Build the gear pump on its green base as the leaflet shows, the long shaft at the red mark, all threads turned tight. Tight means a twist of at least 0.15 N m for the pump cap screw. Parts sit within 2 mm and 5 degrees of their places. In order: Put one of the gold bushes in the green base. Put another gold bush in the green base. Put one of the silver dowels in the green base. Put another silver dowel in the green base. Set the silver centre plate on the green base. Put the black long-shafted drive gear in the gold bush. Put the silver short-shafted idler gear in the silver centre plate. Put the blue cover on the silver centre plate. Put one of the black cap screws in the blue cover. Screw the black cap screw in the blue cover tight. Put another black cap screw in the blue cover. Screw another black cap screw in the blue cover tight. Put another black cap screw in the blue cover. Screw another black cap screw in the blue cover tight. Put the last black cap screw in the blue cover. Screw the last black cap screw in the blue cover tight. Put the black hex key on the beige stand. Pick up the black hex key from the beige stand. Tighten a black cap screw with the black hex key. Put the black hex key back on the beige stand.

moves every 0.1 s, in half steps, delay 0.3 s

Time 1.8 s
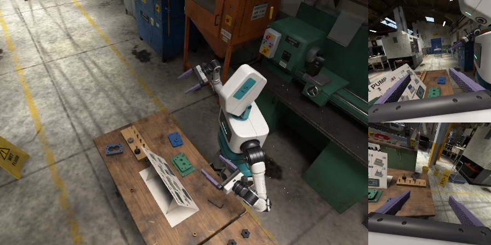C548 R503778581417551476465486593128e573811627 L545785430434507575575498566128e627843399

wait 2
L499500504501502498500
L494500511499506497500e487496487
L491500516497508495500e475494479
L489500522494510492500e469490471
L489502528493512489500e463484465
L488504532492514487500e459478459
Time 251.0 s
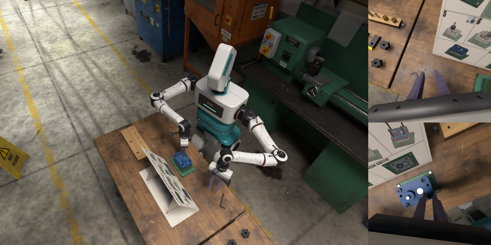C548 R509840485500600500485500599019e463778544 L553834413483594471414500551032e638782438

R500500500500386500500
R500500500498388499500
R500500500498388499500
R500500500500386500500
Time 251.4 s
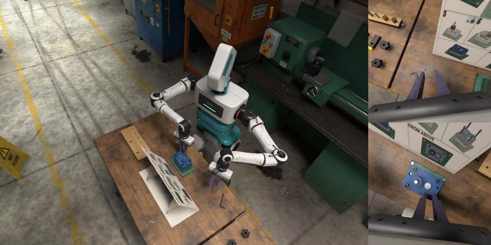C548 R509840485500600500414500552019e463778544 L553834413483594471414500551032e638782438

R500500500500386500500
R500500500500386500500
R500500500500386500500
R500500500500388500500
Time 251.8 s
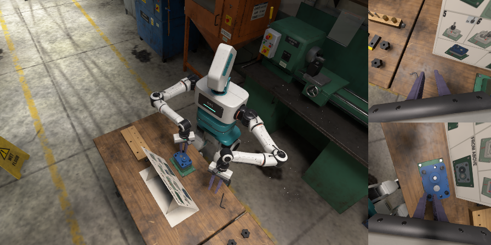C548 R509840485500600500405500467019e463778544 L553834413483594471414500551032e638782438

R500500500500388500500
R500500500500386500500
R500500500500386500500
R500500500500388500500
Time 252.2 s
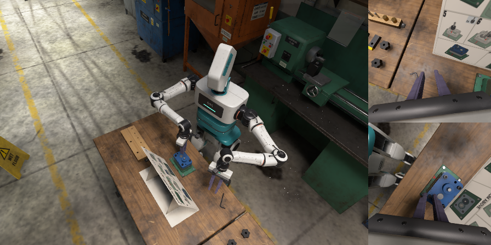C548 R509840485500600500464500407019e463779544 L553834413483594471414500551032e638782438

R500500500500388500500
R500500500500386500500
R500500500500386500500
R500500500500386500489
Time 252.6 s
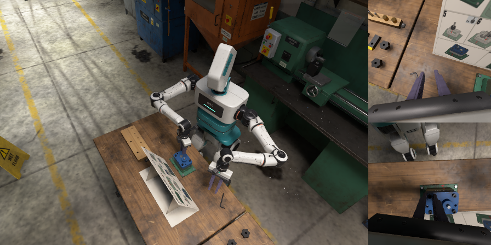C548 R509840485500600500549500413019e463779544 L553834413483594471414500551032e638782438

R500500500500386500500
R500500500500396500500
R500500500500436500500
R500500500500478500500
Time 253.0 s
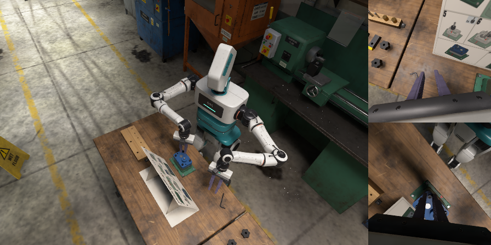C548 R509840485500600500598500482019e463779544 L553834413483594471414500551032e638782438

hold
hold
hold
hold
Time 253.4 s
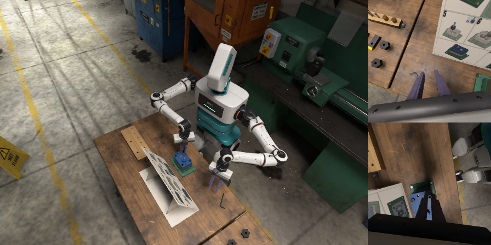C548 R509840485500600500598499522011e463779544 L553834413483594471414500551032e638782438

R500500500500546500500
R500500500500594500500
R500500500500608500500
R500500500500608500500
R500500500500608500500
R500500500500608500500
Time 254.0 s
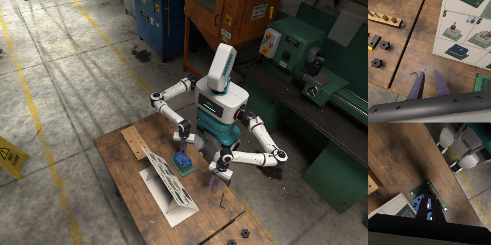C548 R509840485501600500597500476011e463779544 L553834413483594471414500551032e638782438

R500500500500608500500
R500500500500608500500
R500500500500608500500
R500500500500608500500
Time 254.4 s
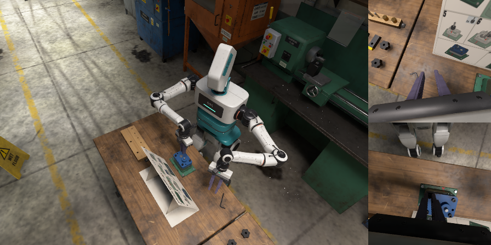C548 R509840485500600500548500412011e463779544 L553834413483594471414500551032e638782438

R500500500500608500500
R500500500500608500500
R500500500500608500500
R500500500501608498500
